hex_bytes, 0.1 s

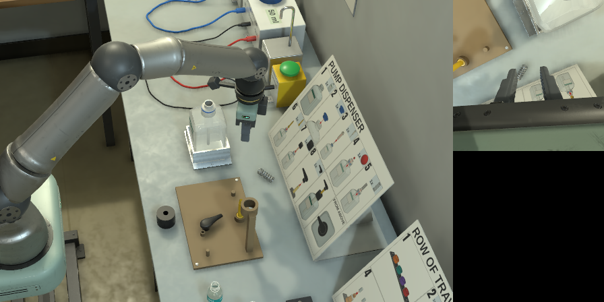R 88 1387 1275, 0 100 0, 15 0 99, 34. Base. Camera 1529, 2 75 66, 100 -3 0

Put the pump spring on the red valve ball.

7747CD8797F37E98E8AA1800800800
